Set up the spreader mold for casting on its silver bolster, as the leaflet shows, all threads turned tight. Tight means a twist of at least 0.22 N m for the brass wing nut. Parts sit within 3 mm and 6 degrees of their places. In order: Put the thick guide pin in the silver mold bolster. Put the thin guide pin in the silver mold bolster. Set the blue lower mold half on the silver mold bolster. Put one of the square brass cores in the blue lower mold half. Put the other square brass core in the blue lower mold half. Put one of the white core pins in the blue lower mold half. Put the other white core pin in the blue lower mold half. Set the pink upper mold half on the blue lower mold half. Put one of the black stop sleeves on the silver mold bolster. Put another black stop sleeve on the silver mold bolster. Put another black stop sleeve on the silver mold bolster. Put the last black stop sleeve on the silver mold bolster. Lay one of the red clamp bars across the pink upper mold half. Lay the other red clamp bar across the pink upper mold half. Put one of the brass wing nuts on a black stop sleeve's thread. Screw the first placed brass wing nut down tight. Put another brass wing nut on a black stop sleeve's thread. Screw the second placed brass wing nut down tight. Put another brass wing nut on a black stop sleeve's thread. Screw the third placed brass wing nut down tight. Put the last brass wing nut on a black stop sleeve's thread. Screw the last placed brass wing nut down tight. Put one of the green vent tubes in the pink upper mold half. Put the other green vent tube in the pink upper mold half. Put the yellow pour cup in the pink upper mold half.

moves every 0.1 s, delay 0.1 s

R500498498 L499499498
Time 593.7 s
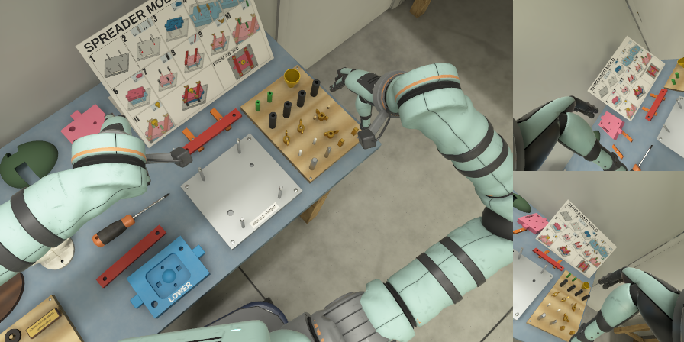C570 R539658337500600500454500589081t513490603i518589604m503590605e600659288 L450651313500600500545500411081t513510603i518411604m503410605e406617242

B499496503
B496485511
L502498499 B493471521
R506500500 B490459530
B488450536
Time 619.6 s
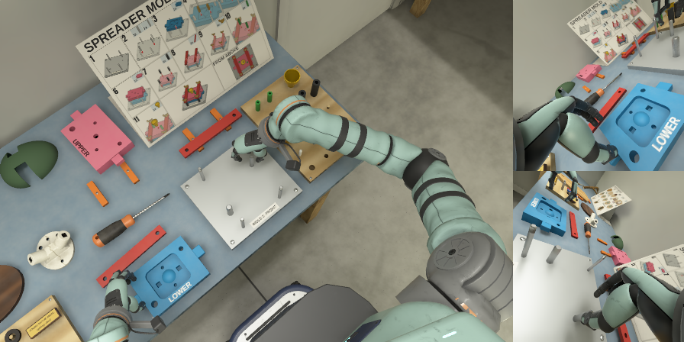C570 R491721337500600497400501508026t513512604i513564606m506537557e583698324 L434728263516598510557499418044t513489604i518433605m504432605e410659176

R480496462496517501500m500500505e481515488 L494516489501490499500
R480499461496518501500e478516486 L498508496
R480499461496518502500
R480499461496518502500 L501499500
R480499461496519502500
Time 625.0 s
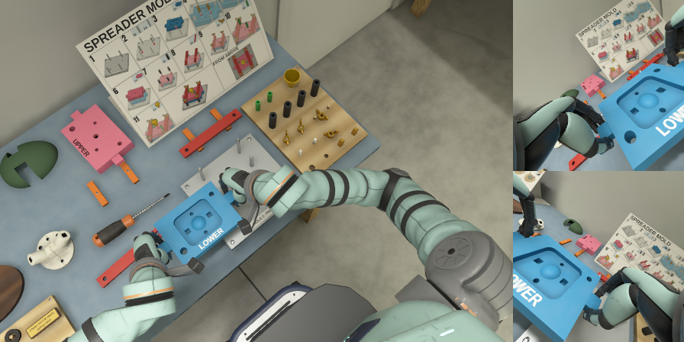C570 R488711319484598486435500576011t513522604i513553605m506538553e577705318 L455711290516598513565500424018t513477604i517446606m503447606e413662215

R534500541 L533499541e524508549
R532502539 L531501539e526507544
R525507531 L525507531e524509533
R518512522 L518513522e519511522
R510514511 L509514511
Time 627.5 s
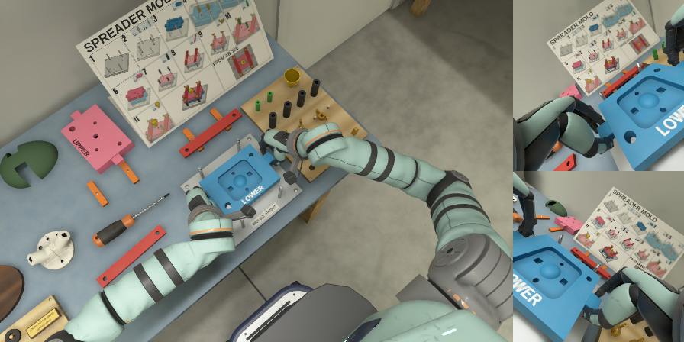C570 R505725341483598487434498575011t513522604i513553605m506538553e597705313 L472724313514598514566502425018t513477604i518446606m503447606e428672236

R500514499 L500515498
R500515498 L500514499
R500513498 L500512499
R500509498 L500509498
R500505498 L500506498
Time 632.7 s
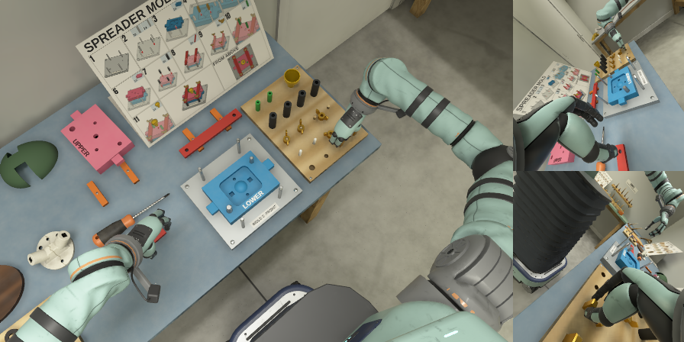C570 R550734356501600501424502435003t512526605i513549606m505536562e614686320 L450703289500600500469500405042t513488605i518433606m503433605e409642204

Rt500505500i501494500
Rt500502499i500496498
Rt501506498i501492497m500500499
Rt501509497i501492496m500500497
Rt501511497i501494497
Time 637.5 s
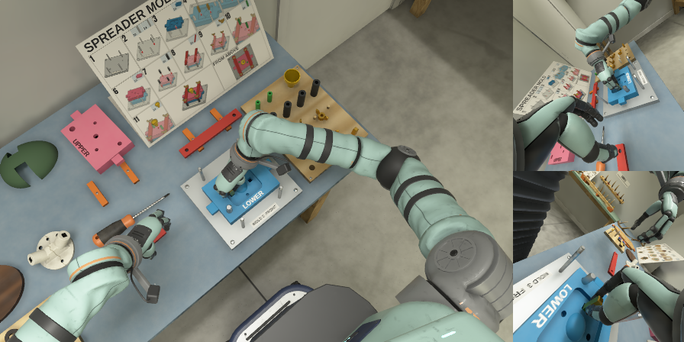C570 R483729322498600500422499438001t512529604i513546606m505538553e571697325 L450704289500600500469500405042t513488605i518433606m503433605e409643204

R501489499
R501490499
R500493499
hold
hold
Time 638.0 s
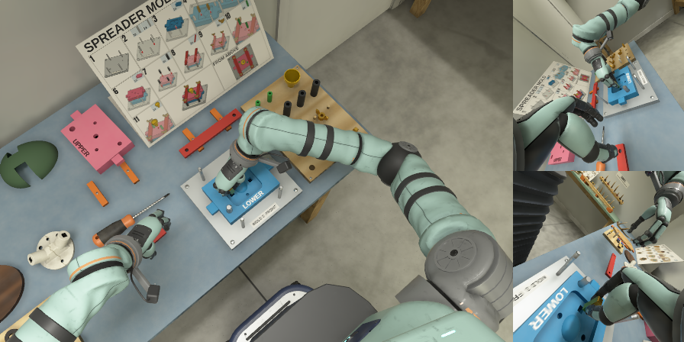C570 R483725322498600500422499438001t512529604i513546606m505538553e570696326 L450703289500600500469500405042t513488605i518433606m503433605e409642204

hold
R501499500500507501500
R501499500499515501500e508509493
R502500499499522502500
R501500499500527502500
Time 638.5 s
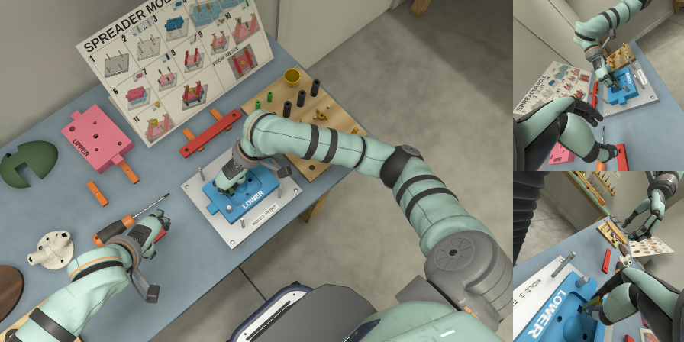C570 R483726322497600500411497455001t512529604i513546606m505538553e574699324 L450704289500600500468500405042t513488605i518433606m503433605e409642204

R501500499500528502500
R501500500499529503500e510515485
R501500500500529503500t502507498
R501500499501529503500
R501500498501529502500
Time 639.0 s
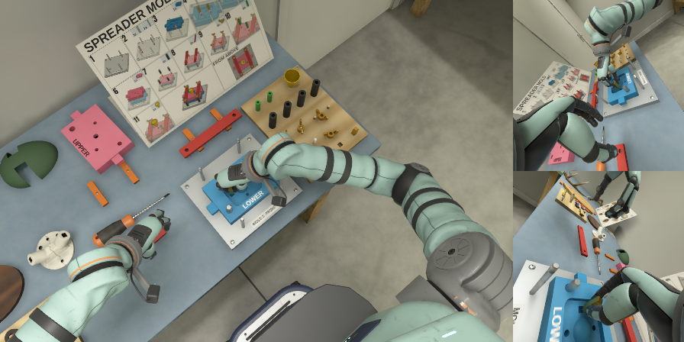C570 R483726322493600502401492508001t513528604i513546606m505538553e579706316 L450704289500600500469500405042t513488605i518433606m503433605e409642204

R501500499501530502500e494519476
R501500499501530502500
R501500499501529502500
R500501499502529502500
R500501499502528501500
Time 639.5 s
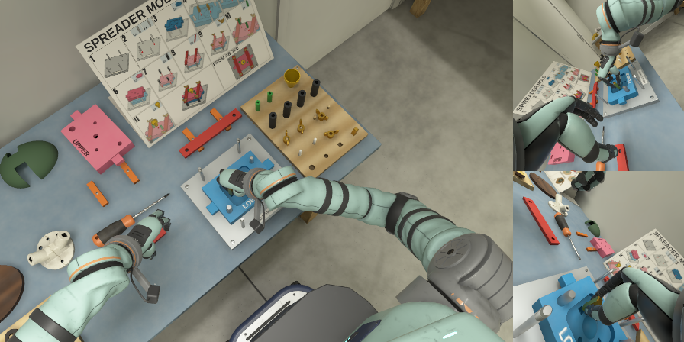C570 R483727323491599507421488560001t513528604i514546606m505538553e574716302 L450704289500600500469500405042t513488605i518433606m503433605e409642204

R501500498502524501500
R501500498502518500500
R501500499502510500500
hold
hold
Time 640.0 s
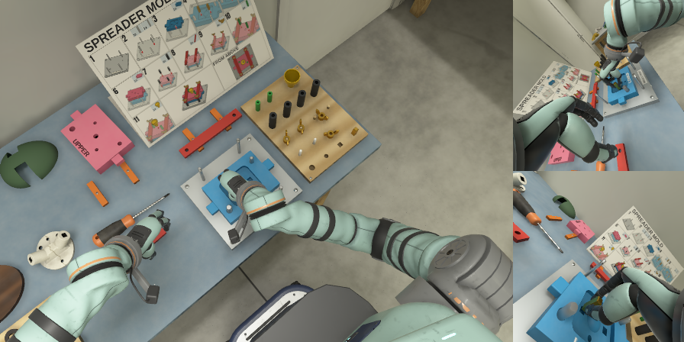C570 R483728323492599512441485579001t513528604i514546606m505538553e568720292 L450704289500600500469500405042t513488605i518433606m503433605e409642204

R501500500500497497500
R501500500501494496500
R500500499501496497500
R500499499
Rt500507498i502491497
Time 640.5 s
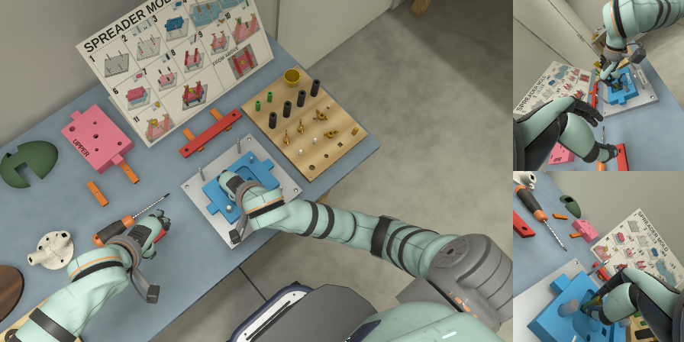C570 R483728323496599513436488576001t513528604i514546606m505538553e567719294 L450704289500600500469500405042t513488605i518433606m503433605e409642204

hold
hold
R502500500499500500500
R502501500499499500500
R501502500
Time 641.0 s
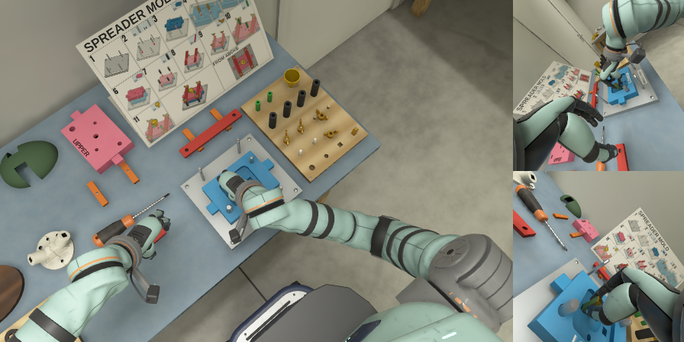C570 R483729323496599512435488575001t513528604i515546606m505538553e568719294 L450704289500600500469500405042t513488605i518433606m503433605e409642204

R501502499
R501503499
R501504499
R501503500
R501501500
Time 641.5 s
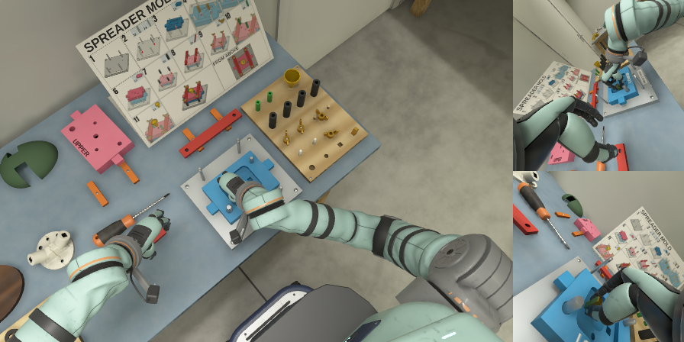C570 R483731323496599512435488575001t513528604i515546606m505538553e569719294 L450704289500600500469500405042t513488605i518433606m503433605e409642204

R501500499
hold
hold
R501498499t501506499i501494498
R501497499t500502499i500498499
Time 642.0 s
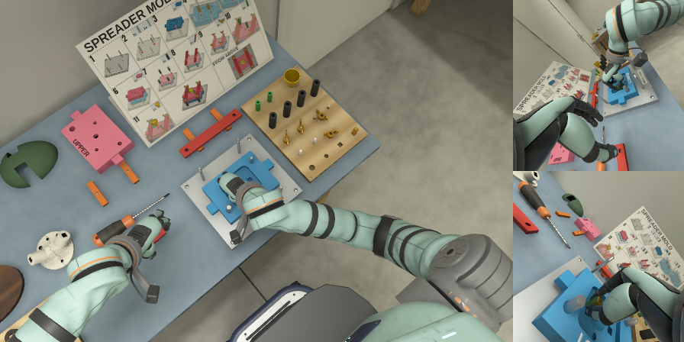C570 R483731323496599512435488575001t513528604i515546606m505538553e569719294 L450704289500600500469500405042t513488605i518433606m503433605e409642204

Rt500499500i500501500
Rt500499500i500501500
R501497500t500498500i500502500
R501495500t500497500i500502500
R501489500t500494500i499507500m500500501
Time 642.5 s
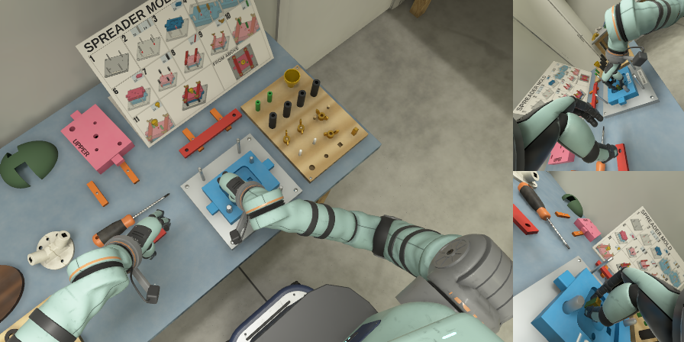C570 R483730323496599512435488575005t513526604i515549606m505538553e568719294 L450703289500600500469500405042t513488605i518433606m503433605e409642204

R504483501t500493500i499510500m500499504
R514482507499500500500t500496500e503499504
R526484514t500499500i499504499m500499506e514499507
R537490520498500499500e526499507
R544497523m500500502e534498507
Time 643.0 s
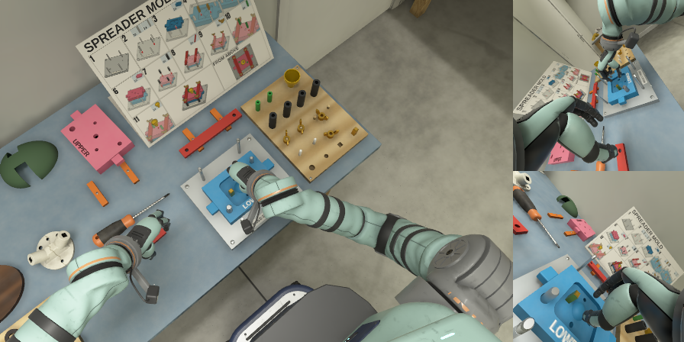C570 R493723328496599510435490575014t513520604i513558605m505536559e574719296 L450704289500600500468500405042t513488605i518433606m503433605e409642204

R545501524498501499500m500500502e538496507
R545501525498501499500m500500502
R545500524498500499500
R544501524498500498500
R544501524498500498500
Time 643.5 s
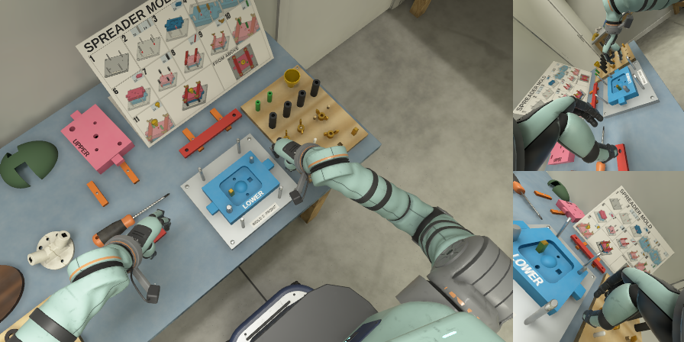C570 R518724342498600506435494576014t513520604i513558605m505536562e596715298 L450703289500600500469500405042t513488605i518433606m503433605e409643204

R544501524497500499500
R545501524497500499500
R545501524498500499500
R544500524498500499500
R543500523498501498500e522487497
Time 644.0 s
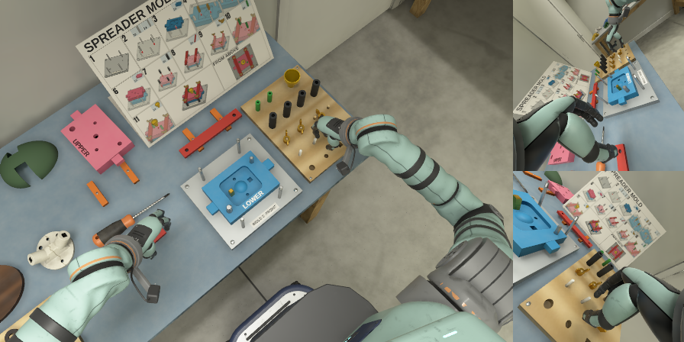C570 R542725355499600501434499575014t513520604i513558605m505536562e615707298 L450703289500600500469500405042t513488605i518433606m503433605e409643204

R542502522e518489496
R539504520499500499500e516491496
R527507514499500499500e508496496
R515510507499500499500
R506507502
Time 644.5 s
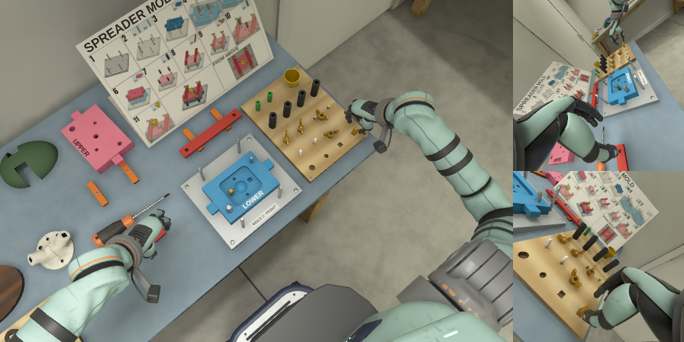C570 R559729365501600498435502576014t513520604i513558605m505536562e622703296 L450703289500600500469500405042t513488605i518433606m503433605e409642204

hold
hold
hold
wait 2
R499498499
R499498498
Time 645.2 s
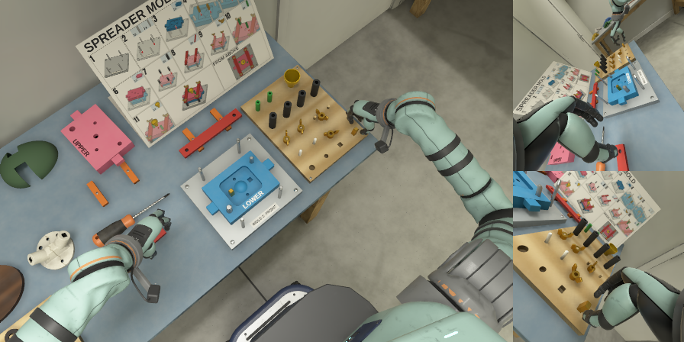C570 R560730365501600498435503576014t513520604i513558605m505536562e622703295 L450703289500600500469500405042t513488605i518433606m503433605e409642204

hold
R500498499
hold
hold
R500502499t500505500i500497500
R500506498501500500500
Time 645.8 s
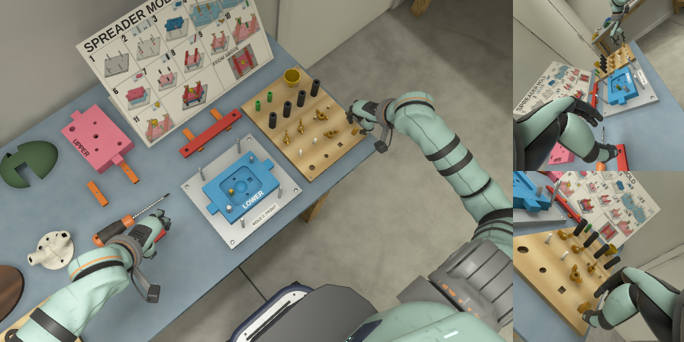C570 R559730365501600498435503576013t513521604i513558605m505536562e621703295 L450703289500600500469500405042t513488605i518433606m503433605e409642204

R501508498t500505500i500497500
R501507499t500504500i500496500
R500503499t500504500
Rt500504500i500496500
Rt500504500i500496500
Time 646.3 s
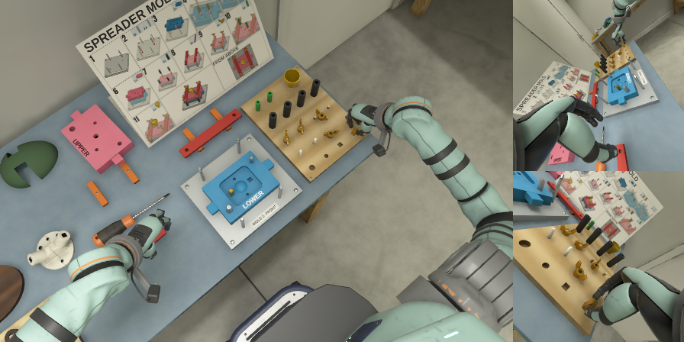C570 R559734365501600498435502576003t513528604i513552605m505536562e621705294 L450703289500600500469500405042t513488605i518433606m503433605e409643204

Rt500504500i500496500
Rt500504500i500496500
Rt500502499i500499499
Rt500505498i501495498m500500499
R500497499t500508497i501492497m500500497
R500490499i501493498
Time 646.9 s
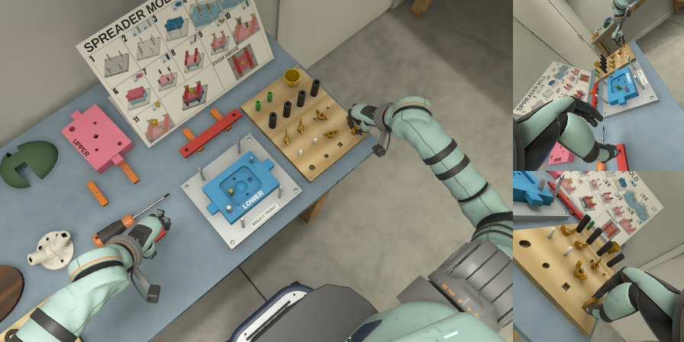C570 R559734365501600498435502576000t513531604i513550605m505536561e621705294 L450704289500600500469500405042t513488605i518433606m503433605e409643204

R498481498t501507498m500500497
R488475493m500500497
R476473487e493497514
R466480482m500500497e485502515
R459489478e480506514
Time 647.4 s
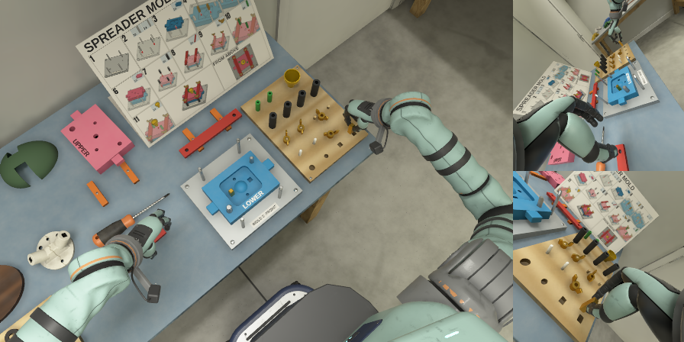C570 R552723361501600499435502576000t513531604i513549605m505536557e619703300 L450703289500600500469500405042t513488605i518433606m503433605e409642204

R455495477e475509514
R455496477m500500498e471511513
R455497476e467511511
R455497476e464511510
R455497476m500501499
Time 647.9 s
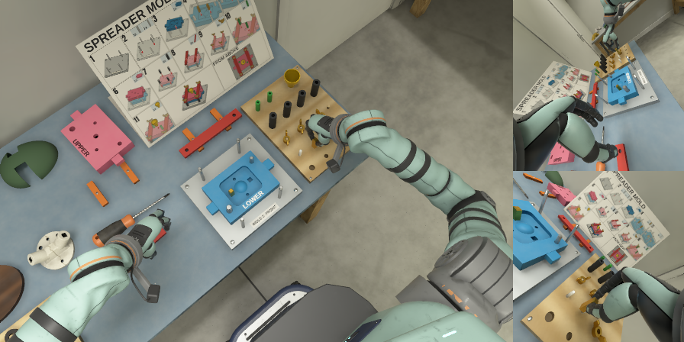C570 R527722349502600499435502576000t513531604i513549605m505537554e602708306 L450703289500600500469500405042t513488605i518433606m503433605e409642204

R455497476
R455497476
R456497477
R458499478500501501500
R463502480
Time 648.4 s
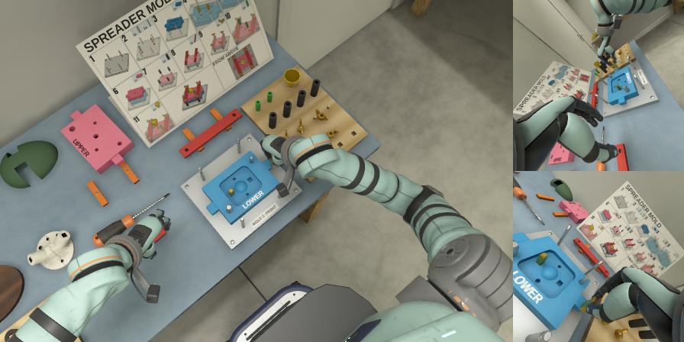C570 R503721336502600499435502576000t513531604i513549605m505537553e579713308 L450704289500600500469500405042t513488605i518433606m503433605e409643204

R477506487
R490509494
R498506497
R501502499
hold
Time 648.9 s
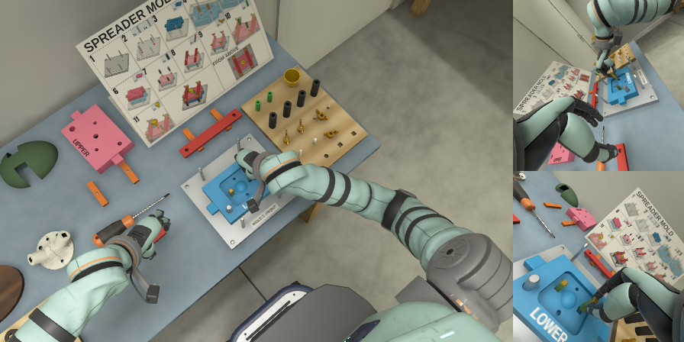C570 R494725332501600499436502576000t513531604i513549605m505537553e574714306 L450703289500600500468500405042t513488605i518433606m503433605e409643204

hold
hold
R501498499
R502498498503500501500
R504499497507500504500
R504500496507501505500
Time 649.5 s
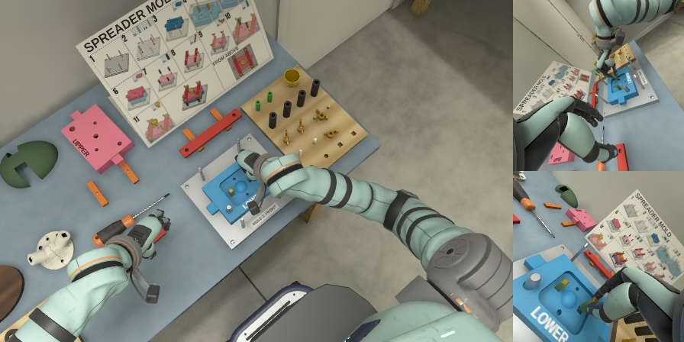C570 R494725331499600504436496576000t513531604i513549605m505537553e577714306 L450704289500600500469500405042t513488605i518433606m503433605e409643204

R502500497
R501501499501500501500
R501502500
R501503500
R501504500
